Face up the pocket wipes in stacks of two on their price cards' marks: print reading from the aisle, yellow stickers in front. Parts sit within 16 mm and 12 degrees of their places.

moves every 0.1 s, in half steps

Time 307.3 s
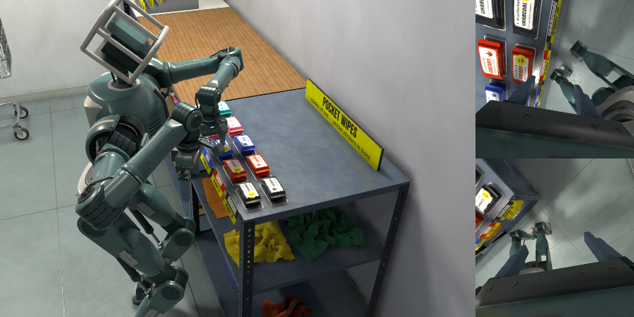C537 R473711502500600500488500401110e425689453 L480739580499600500406500465074e495687653

done
